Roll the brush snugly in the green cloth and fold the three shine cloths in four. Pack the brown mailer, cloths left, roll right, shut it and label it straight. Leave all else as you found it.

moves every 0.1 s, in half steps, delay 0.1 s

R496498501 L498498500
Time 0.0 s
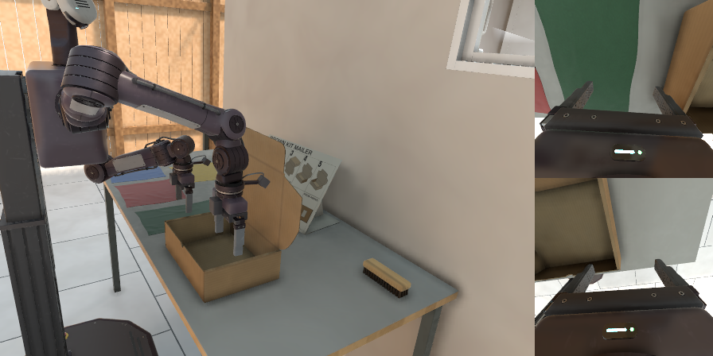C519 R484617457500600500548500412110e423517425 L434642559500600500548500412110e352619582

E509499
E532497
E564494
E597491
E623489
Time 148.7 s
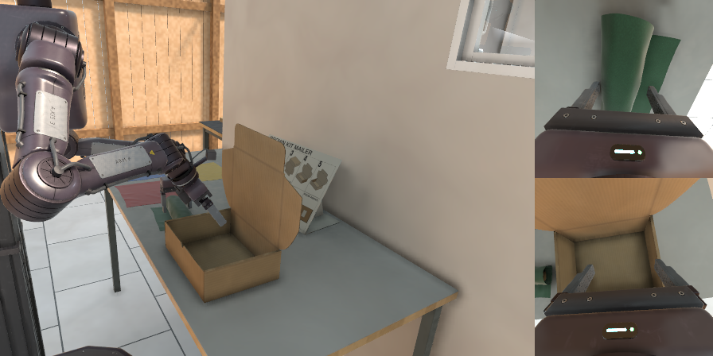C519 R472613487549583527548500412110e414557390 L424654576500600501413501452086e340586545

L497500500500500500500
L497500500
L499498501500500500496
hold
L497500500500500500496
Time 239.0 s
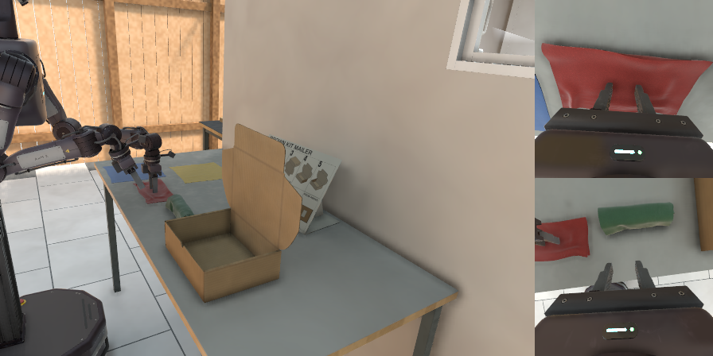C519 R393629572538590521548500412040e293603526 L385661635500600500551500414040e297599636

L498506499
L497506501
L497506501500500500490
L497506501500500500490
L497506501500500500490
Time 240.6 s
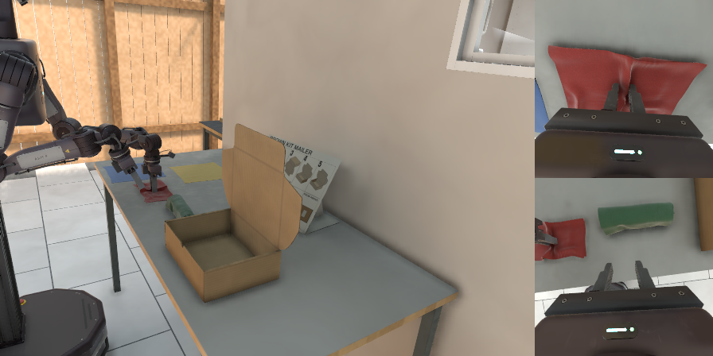C519 R393629572538590521548500412040e293603526 L385661635500600500551500414012e298599636

L496506500500500500494
L496506500500500500494
hold
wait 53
L496494498501500498500
L496482500502500496500
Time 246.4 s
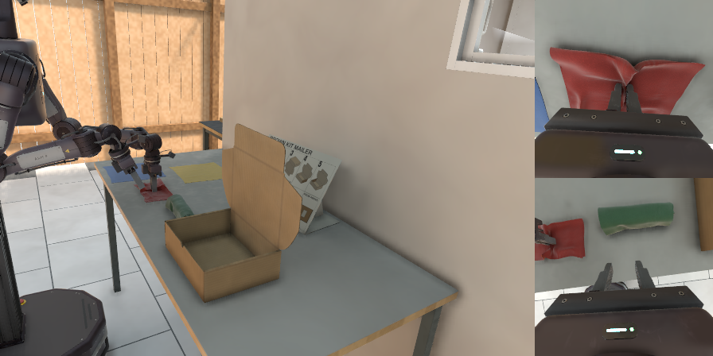C519 R393629572538590521548500412040e293603526 L385661635500600500551500414008e297599636

L497472501503502495500
L496466500503502495500
L498460499503500495500
L498458499504500493500
L498456499505500491500
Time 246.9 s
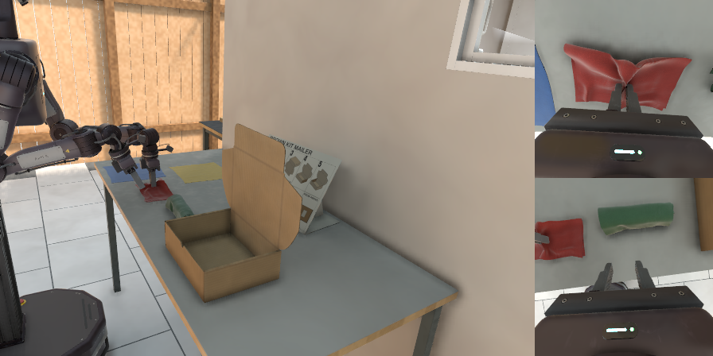C519 R393629572538590521548500412040e293603526 L385653635505600503550500414008e294600635

L499454497505500491500
L501452494505500491500
L502452492507500492500
L503456490507500492500
L504462489505500491500
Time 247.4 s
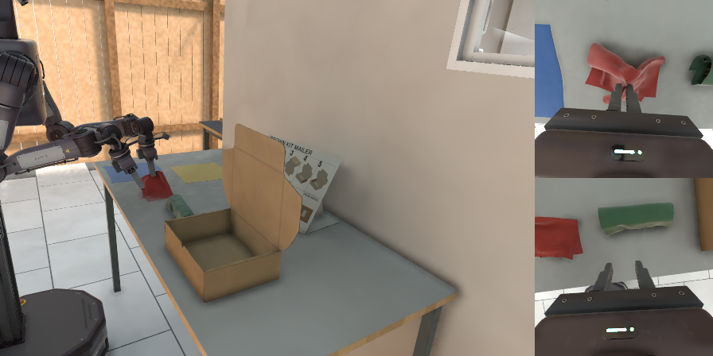C519 R393629572538590521548500412040e293603526 L386640633513599508550500414008e292601633

L507470483505500491500
L509476480504500493500
L512482477503500495500
L515486472502500496500
L515490469502500496500e511494506
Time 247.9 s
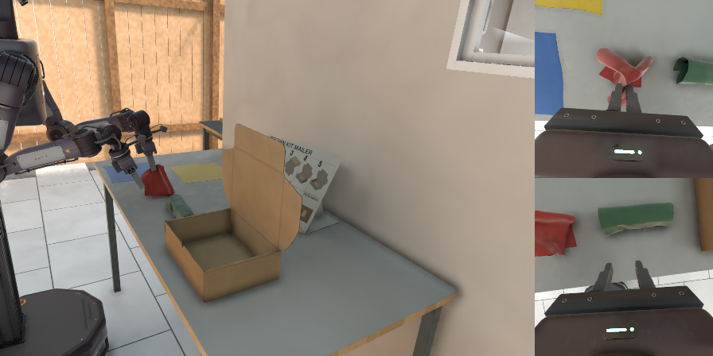C519 R393629572538590521548500412040e293603526 L389633628520597512550500414008e294600634

L513492473
L506496485
hold
hold
hold
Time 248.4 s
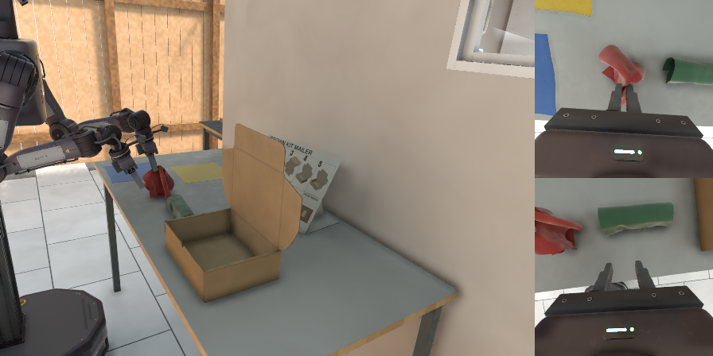C519 R393629572538590521548500412040e293603526 L391632623521597512551500414008e295600634

hold
hold
hold
hold
hold
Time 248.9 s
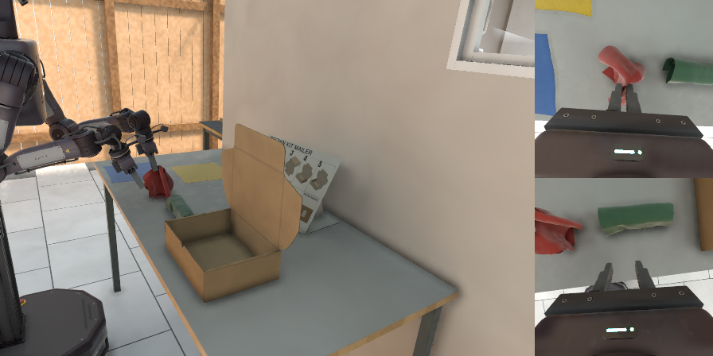C519 R393629572538590521548500412040e293603526 L391632623521597512550500414008e295600634

hold
L497498501
hold
hold
hold
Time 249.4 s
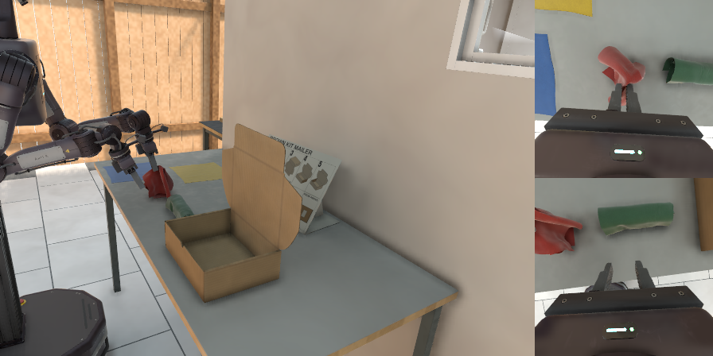C519 R393629572538590521548500412040e293603526 L391632623521597512550500414008e295600634

hold
hold
hold
hold
hold
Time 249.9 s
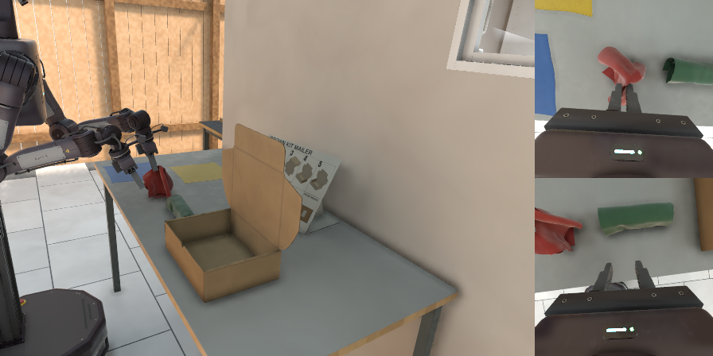C519 R393629572538590521548500412040e293603526 L391632623521597512550500414008e295600634

R497496501 L497496501
R497488501e504492497 L497488501e501490503
R497474501e504476497 L497474501e501474503
R498460499e504464502 L497460501e502462501
R498450499e504462509 L496450500e503458499
R497450501e504462509 L496450500e504458497
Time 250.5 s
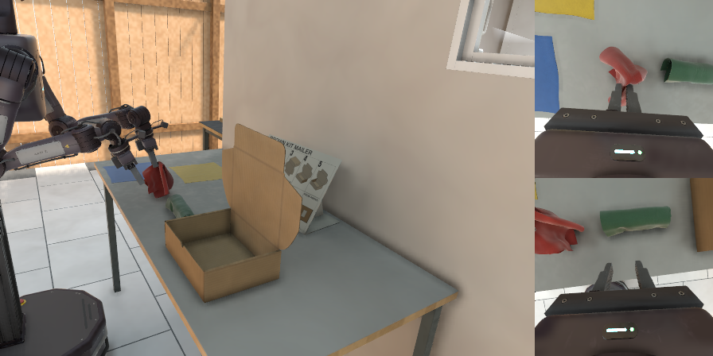C519 R393623571538590521548500412040e293596527 L391626623521597512550500414008e295593634

R497454501e504462505 L497454501e503458499
R497460501e504462500 L497460501e502458501
R498460499e504460497 L497462501e502458501
R498460499e503460499 L497460501e502458501
R497460501e504460500 L497458501e502458501
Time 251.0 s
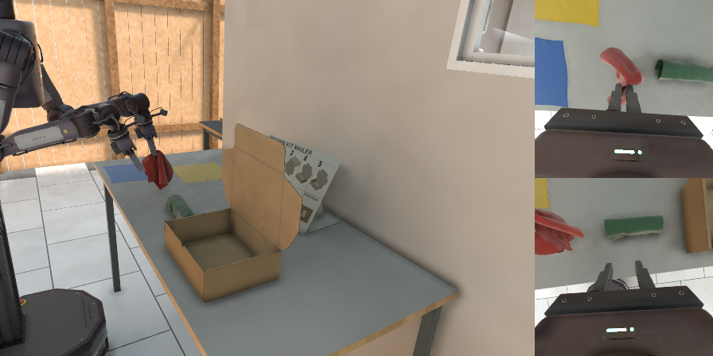C519 R393611571538590521548500412040e293585528 L391614623521597512550500414008e295582634

R497464501e505460496 L497464501e501458503
R497474501e504464489 L497476501e500464504
Re504484493 Le501482503
hold
hold
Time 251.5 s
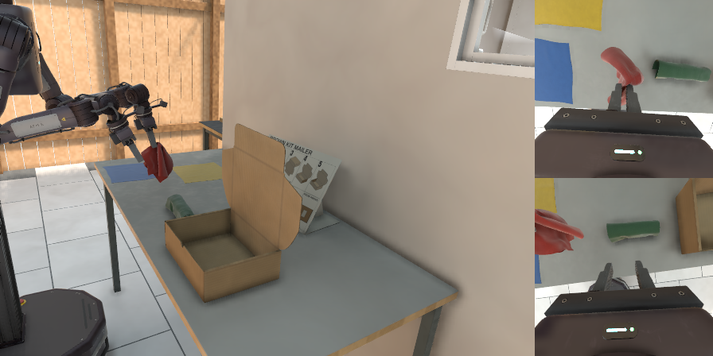C519 R393605572538590521548500412040e293578526 L391608623521597512550500414008e295575635

hold
hold
hold
hold
L498510499501500498500
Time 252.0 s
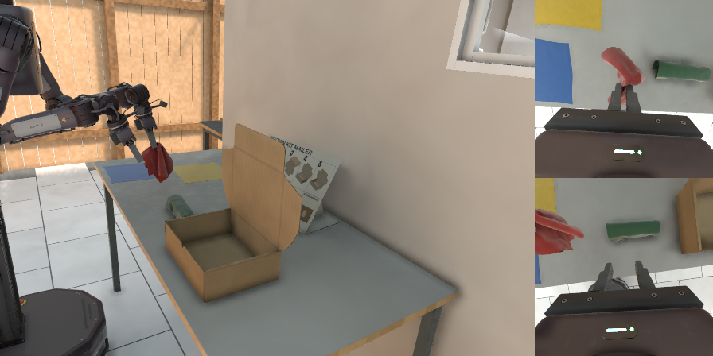C519 R393604572538590521548500412040e293578526 L391607623521597512550500414008e295575635

L499522497
L499526497
L501526498
L498528499
L498530499
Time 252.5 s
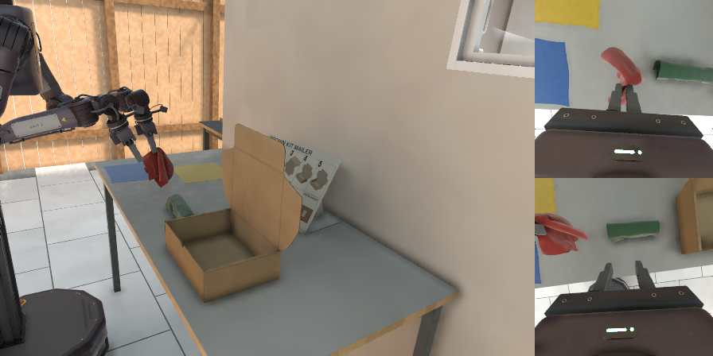C519 R393604572538590521548500412040e293578526 L392614622521597513550500414008e294575637

L498530499
L497530501
L497530501499500497500
L499530502
L494532506494500499500
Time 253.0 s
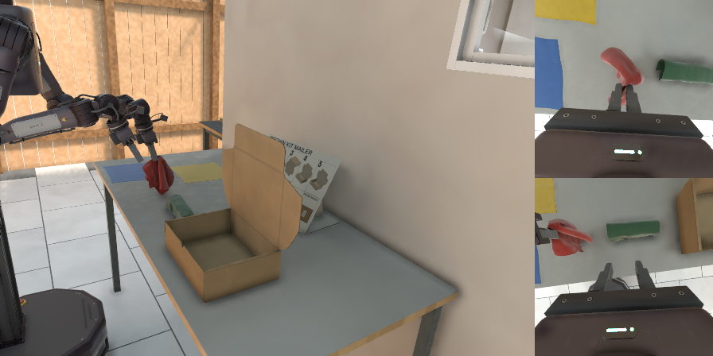C519 R393604572538590521548500412040e293578526 L392623622522597513551500414008e294575640

L491530513489500496500
L487532520487500495500
L484530525486500497500
L482528529484502496500e476508498
L483524527482502495500
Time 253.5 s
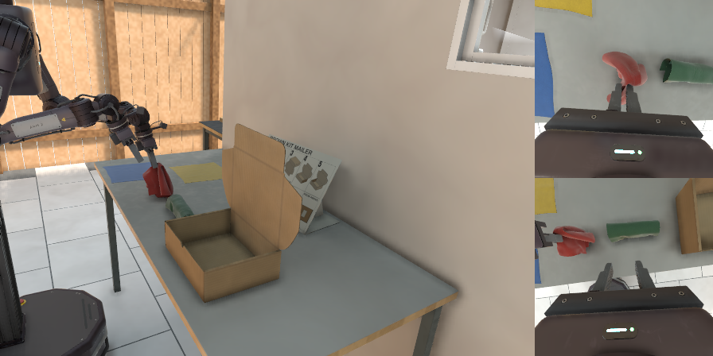C519 R393604572538590521548500412040e293578526 L390631626524597503551490414008e288577639

L483520527482500495500
L483518527482500495500
L481518531481502494500
L480518532481502494500
L480518532482502495500
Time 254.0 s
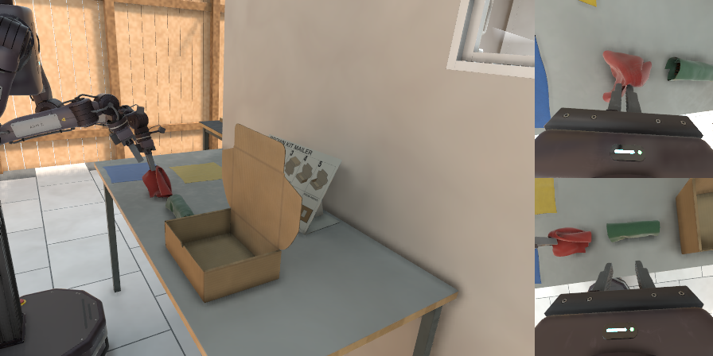C519 R393604572538590521548500412040e293578526 L385638635529594484548471417007e282580635

L481518531482502495500
L482520529480502496500
L483520527478502495500
L485520528480504496500
L484520525480504496500
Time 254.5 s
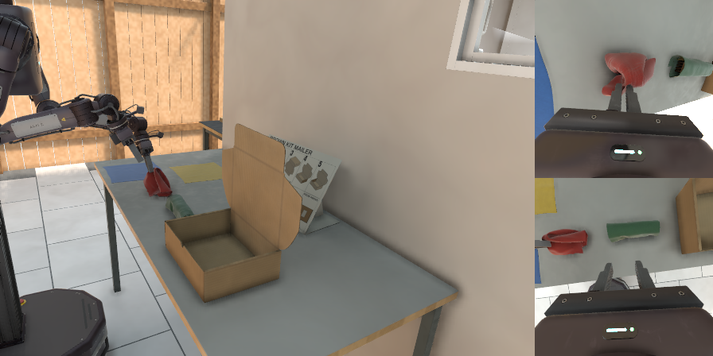C519 R393604572538590521548500412040e293578526 L380644644533588466545453424007e285579634

L485520524480504496500
L484520525480504496500
L486518526481504497495
L485518524482502495500
L486518522484502496500
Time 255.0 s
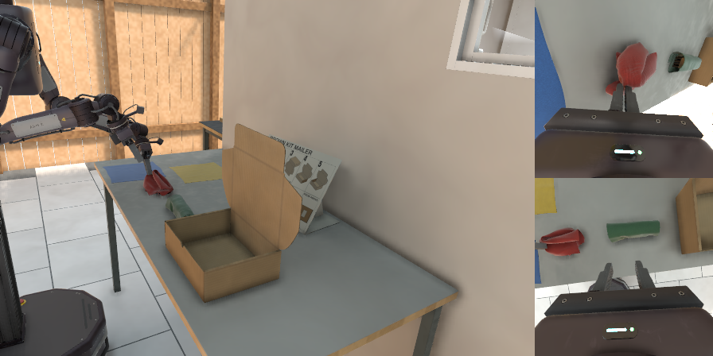C519 R393604572538590521548500412040e293578526 L377650651535578448540438432003e292575644

L487516520488504498500
L487514520490504497500
L485516519490502497500
L488516518490502497500
L489514519492502498500
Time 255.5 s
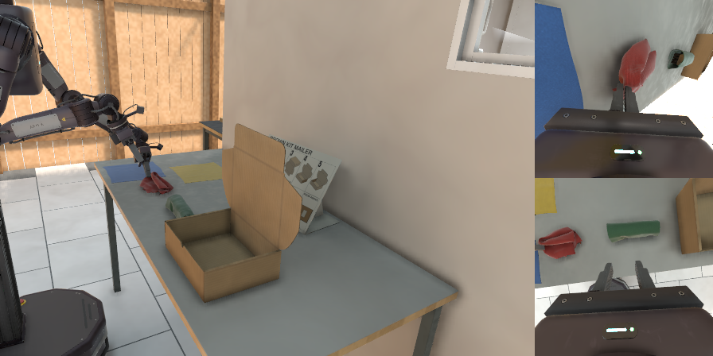C519 R393604572538590521548500412040e293578526 L374655656536570439536429440002e296569658

L489514521494500499500
L488510514494500499500
L493502501495502497500
L496498495498502499500
hold
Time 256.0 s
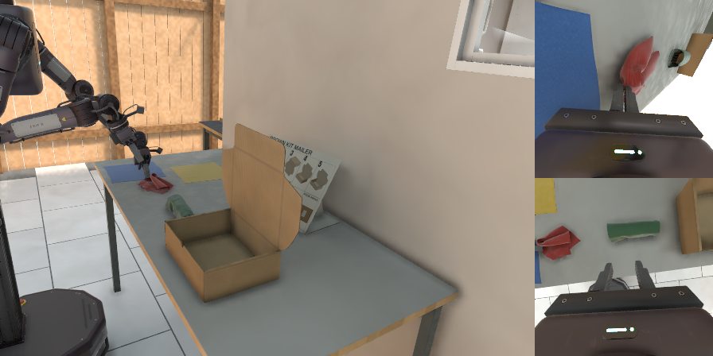C519 R393604572538590521548500412040e292578526 L372658660537565434533424444002e300562667

hold
hold
L497498496
L497498496500500500514
hold
hold
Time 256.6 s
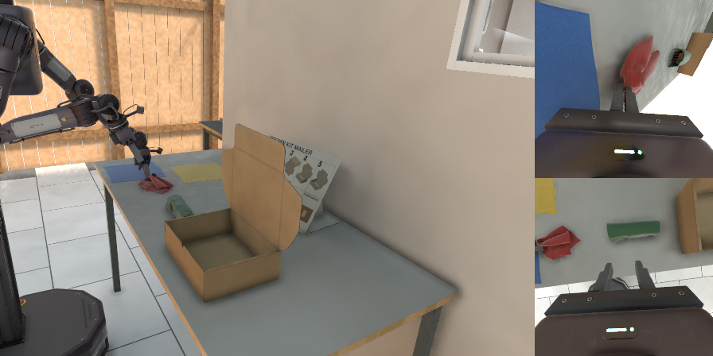C519 R393604572538590521548500412040e293578526 L372658660536566434534425443002e300562667

hold
hold
hold
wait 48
L496494495
hold
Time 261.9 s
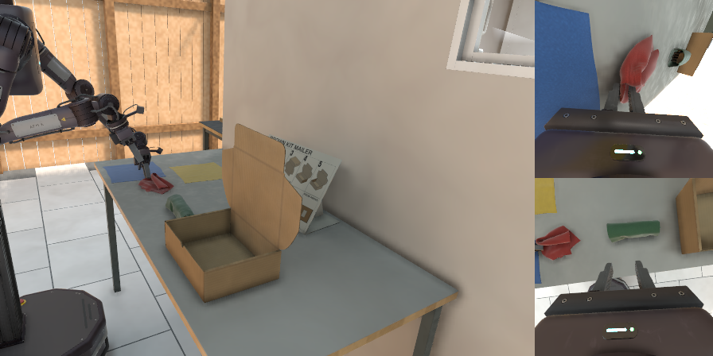C519 R393604572538590521548500412040e293578526 L372658660536566434534425443016e299562667

hold
hold
L492490511502500501500e493510492
L485482524505498503500e483522481
L483480523511498506500
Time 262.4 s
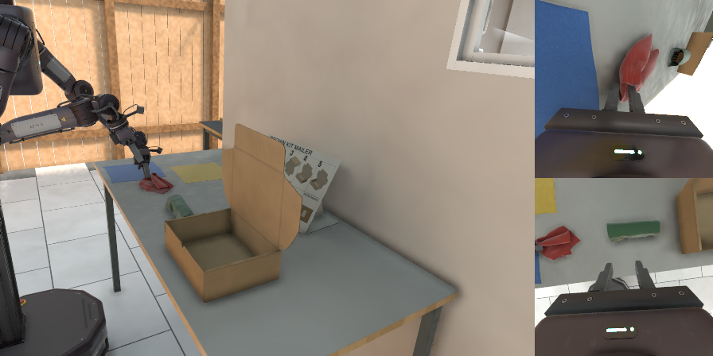C519 R393604572538590521548500412040e293578526 L371656662536567435535426443016e297565664

L488476509513498505503
L494470499518498505500
L496468495521496507505
L498464492524496506500
L496464491526496507500
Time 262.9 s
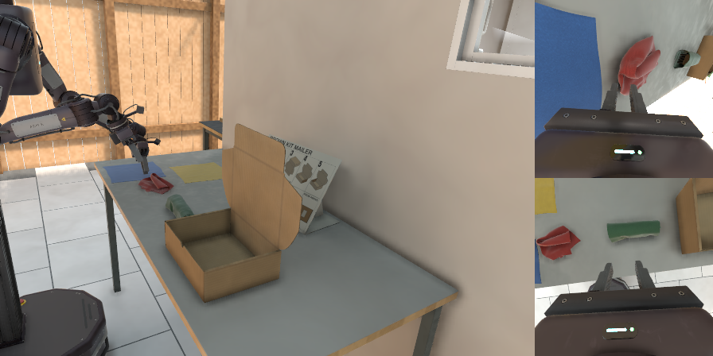C519 R393604572538590521548500412040e293578526 L368649664533579448541438433021e289575650

L496468491527496508500
L496472491528496506500
L495478493527496508500
L494484490527498510503
L494486490527500510500
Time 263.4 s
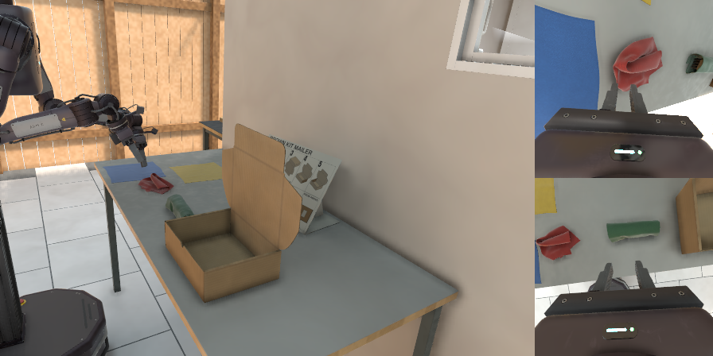C519 R393604572538590521548500412040e293578526 L367642661528592472547461421021e281580639

L494488490527500510500
L497490489527500510500
L497492489524500511500
L496492491520498509500
L496494491519498508500
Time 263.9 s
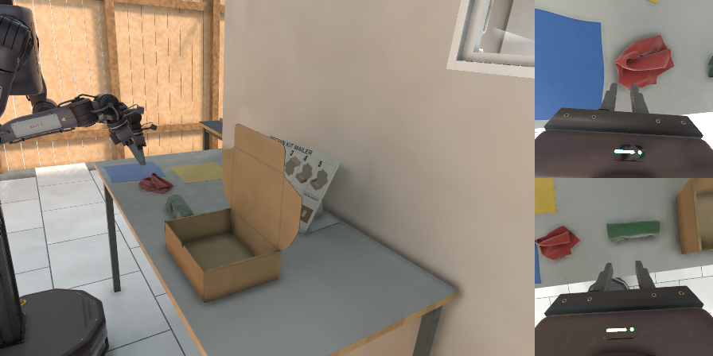C519 R393604572538590521548500412040e293578526 L367640658518598495550486415024e274581642

L496496491519500508500
L498498492517500507500
L498498495
hold
hold
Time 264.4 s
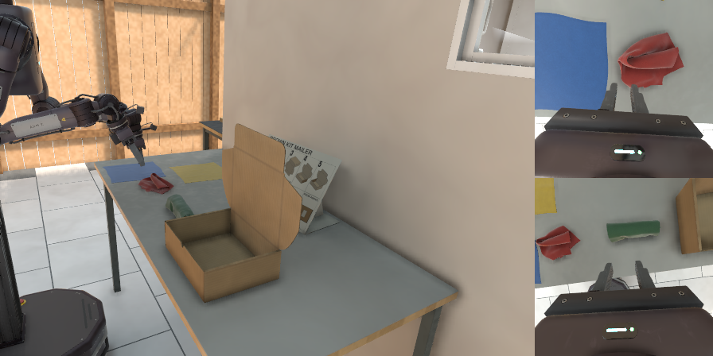C519 R393604572538590521548500412040e293578526 L366639657513599508551500414024e273580646

hold
hold
hold
L498500499
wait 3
B504500500
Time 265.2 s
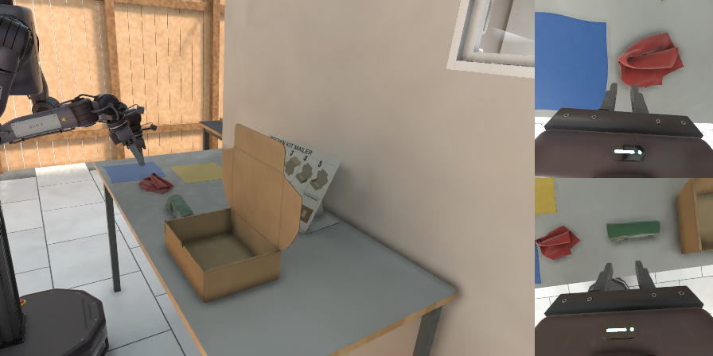C519 R393604572538590521548500412040e293578526 L366639657513599507551499414024e273580646

B513499500
B523499500
L505504503 B526500499
B521500499
hold
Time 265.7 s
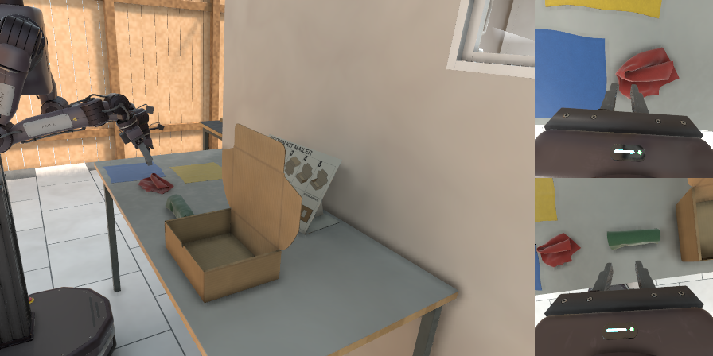C519 R403605577537591520548500412040e302578531 L377640662513599507551500414024e283580651

hold
L484490491
hold
hold
hold
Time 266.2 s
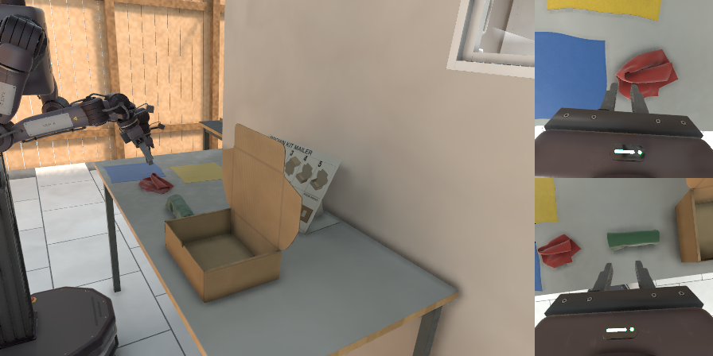C519 R401604576538590521548500412040e302578531 L374639661513599507551499414024e282580651

hold
hold
hold
hold
hold
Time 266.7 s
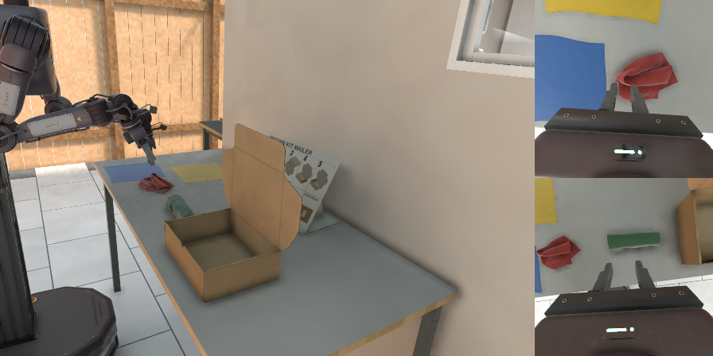C519 R402604576538590521548500412040e302578531 L376639661513599507551499414024e283580651

L502500501e514494517
R502500501 Le519490533
Le520486538
Le520484543
Le522480548
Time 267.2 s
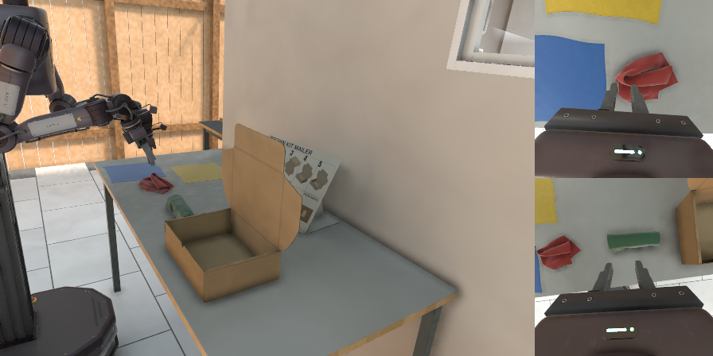C519 R403604576538590520548500412040e302578531 L376639661513599507551500414024e286577659

Le522476551
Le523472554
L498498499e525468555
Le523464554
Le524460552
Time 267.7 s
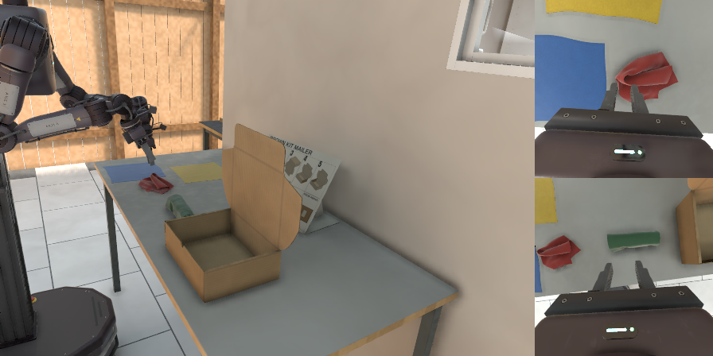C519 R402604576538590520548500412040e302578531 L376639661513599507551500414024e292569674

L499498497e526458548
Le528456545
Le527452542
Le529450539
Le528454531
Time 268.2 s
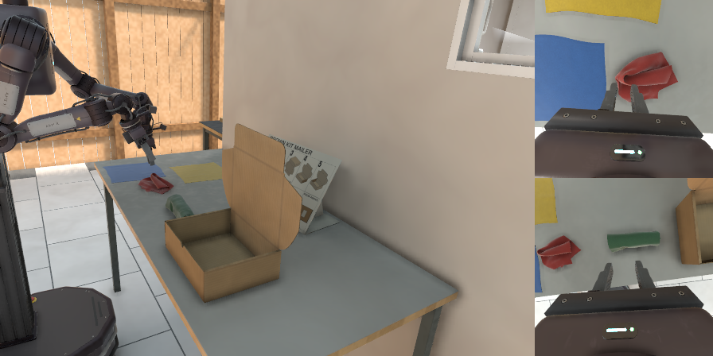C519 R402604576538590520548500412040e302578531 L376639661513599507551500414024e299557686

L498498499
hold
hold
hold
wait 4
R498506512497492501500 L495498504500508500500
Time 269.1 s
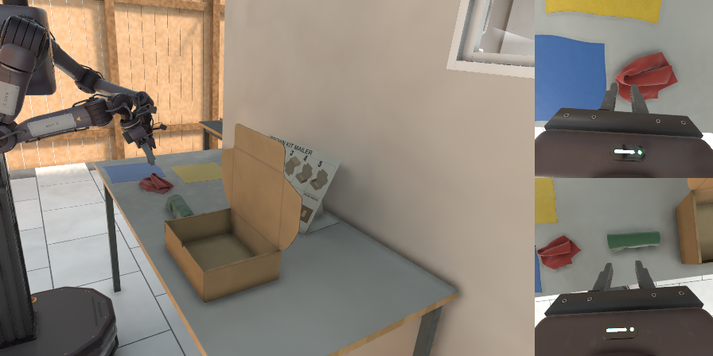C519 R402604576538590520548500412040e302578531 L376639661513599507551499414024e301554688

R497514526496486503500 L495496509499514502500
R498516533495484504500 L496496512499518502500e503486511
R496516537493482505497 L495496513501520503500
R496518537493480505500 L494496515501522503500
R495520538494478503500 L493496512501522503503
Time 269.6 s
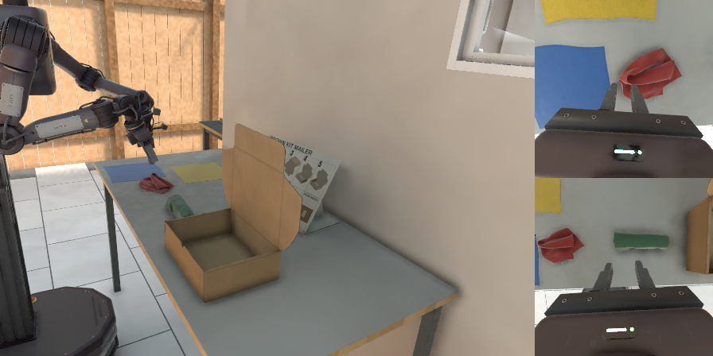C519 R402608583533592521558498419040e307580532 L375639664512599505539500408024e300551690

R494520540493476505500 L493496512501522503500
R494522540493476505500 L494494515499524502500
R495522543494476506500 L496494516499526502500
R496524541492474507500 L496496516501528503500
R495524543492472507500 L496496516501528503500
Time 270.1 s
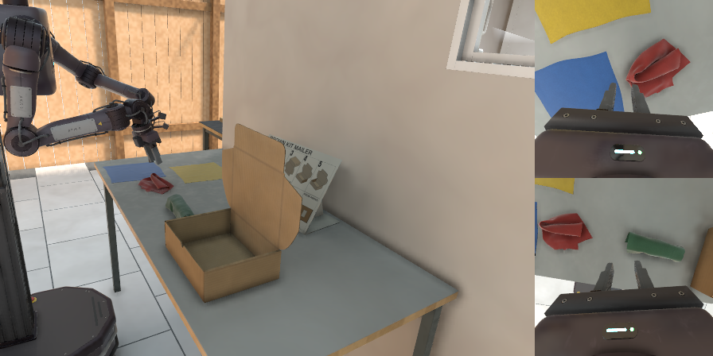C519 R401615596522595520576496436037e317582538 L374638669511599502515501401027e300548693

R495526543492472507497 L496494516501528503500
R493526542492472507500 L496494516501530503500
R493526542492472507496 L496496516500530504503
R494526540490470506500 L498496517500530504500
R494528540490470506500 L497496514501532503505
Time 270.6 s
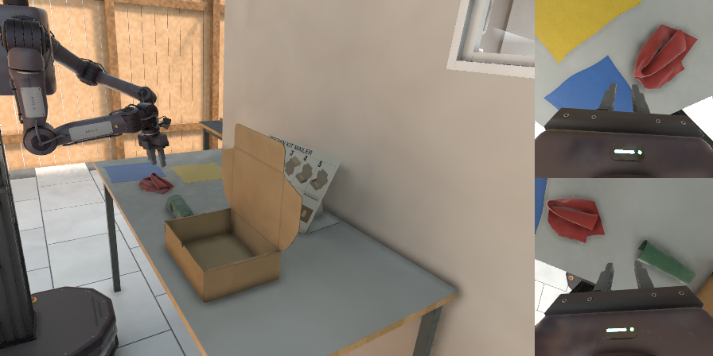C519 R400622608510598516591497459034e326582546 L374637674508600500486501401027e300545695

R495528538492470507500 L496498516501532503500
R493526537492470507500 L498498517501530503500
R493526537494470503500 L499498515501532503500
R494528536495468502500 L499498515501532503500
R495528534496468500500 L500496513501532503500
